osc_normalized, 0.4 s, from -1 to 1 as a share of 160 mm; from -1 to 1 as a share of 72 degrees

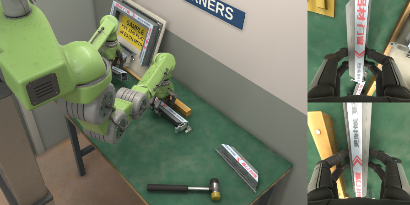R 556 52 28, 0 0 -100, -100 -1 0, 47, tips 18 -32 147, 18 32 146, -18 32 146, -18 -32 147. L 504 356 84, 0 0 -100, 98 21 0, 14, tips 19 15 146, 18 -15 146, -18 -16 146, -18 15 146. Base. Camera -201 -810 1119, 47 57 -68, 77 -63 0

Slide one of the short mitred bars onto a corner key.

[-0.020, -0.001, 0.124, 0.000, 0.000, 0.000, 0.24, 0.000, 0.000, 0.000, 0.000, 0.000, 0.000, 0.000, 0.000, 0.000, 0.000, 0.000, 0.000, 0.000, 0.000, 0.000, 0.000, 0.000, 0.000, 1.00, 0.000, 0.000, 0.000, 0.000, 0.000, 0.000, 0.000, 0.000, 0.000, 0.000, 0.000, 0.000, 0.000, 0.000, 0.000]
